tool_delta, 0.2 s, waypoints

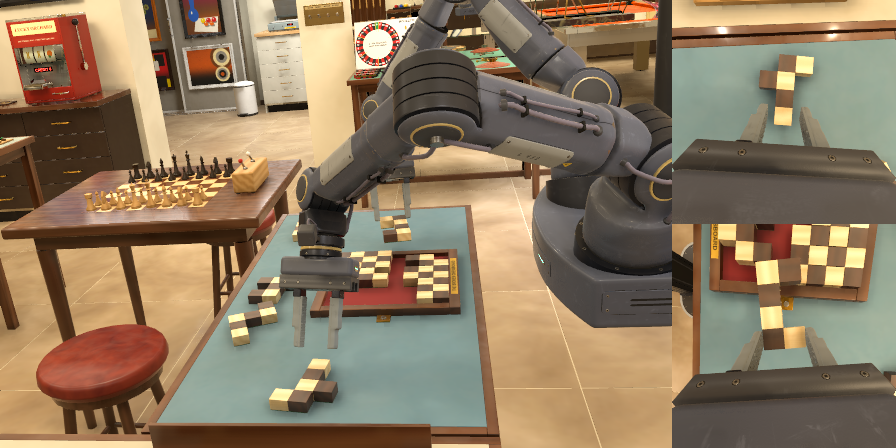R 73 477 1379, 1 92 -39, -100 0 -1, 54. L -79 491 888, -14 87 -48, -96 0 29, 41. Base. Camera 550, -3 33 94, 99 10 0

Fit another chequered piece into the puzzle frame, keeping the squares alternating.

R527501511515500464490 L500500501500500500500 B500500500
